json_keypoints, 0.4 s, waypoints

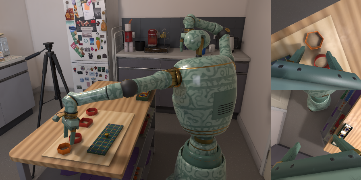R 387 -140 394, 0 0 -100, 0 100 0, 110. L 126 839 62, -4 20 -98, 98 20 1, 71. Base. Camera -877 953 695, 83 -42 -36, -46 -89 -2
{"right": {"points": [387.5, -139.9, 514.1, 387.1, -204.5, 393.9, 387.0, -74.5, 394.3]}, "left": {"points": [130.3, 815.0, 179.4, 170.9, 847.9, 62.0, 81.3, 829.5, 61.6]}, "base": [0.0, 0.0, 0.000]}

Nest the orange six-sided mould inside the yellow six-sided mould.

{"right": {"points": [387.2, -140.1, 513.9, 387.1, -205.1, 393.9, 387.1, -75.1, 393.9]}, "left": {"points": [112.1, 843.0, 174.6, 155.0, 874.9, 57.8, 64.1, 865.2, 57.6]}, "base": [0.2, -0.4, 0.000]}
